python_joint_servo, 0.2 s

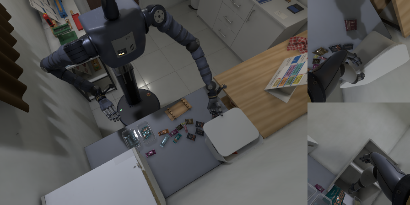R joints -53 38 -12 131 -109 -33 122, 325 -233 337, 79 4 -62, 61 13 78, 96, tips 15 -12 123, 21 106 124, 4 106 125, -13 107 122, -28 104 102. L joints 29 42 -51 54 -73 12 -53, 664 385 192, 96 -28 1, 0 0 100, 28, tips 15 -25 124, 24 -68 125, 6 -68 125, -10 -40 66, -22 -39 60. Torso joints 925. Base. Camera 744 -188 1274, -36 20 -91, 54 84 -3
right.servo_j([-0.920, 0.666, -0.215, 2.279, -1.895, -0.582, 2.123])
right.gripper.move(0.096)
right.move_thumb(0.015, -0.012, 0.123)
right.move_index(0.021, 0.106, 0.124)
right.move_middle(0.004, 0.106, 0.125)
right.move_ring(-0.013, 0.107, 0.122)
right.move_little(-0.028, 0.104, 0.102)
left.servo_j([0.512, 0.727, -0.883, 0.950, -1.282, 0.203, -0.933])
left.gripper.move(0.028)
left.move_thumb(0.015, -0.025, 0.124)
left.move_index(0.024, -0.068, 0.125)
left.move_middle(0.006, -0.068, 0.125)
left.move_ring(-0.010, -0.040, 0.066)
left.move_little(-0.022, -0.039, 0.060)
torso.move(0.925)
base.move(0.000, 0.000, 0.000)

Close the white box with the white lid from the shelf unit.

right.servo_j([-0.922, 0.667, -0.213, 2.280, -1.895, -0.582, 2.124])
left.servo_j([0.637, 0.852, -1.155, 1.071, -1.598, 0.252, -0.429])
left.gripper.move(0.030)
left.move_index(0.024, -0.069, 0.125)
left.move_middle(0.006, -0.069, 0.125)
left.move_ring(-0.010, -0.040, 0.065)
left.move_little(-0.021, -0.039, 0.059)
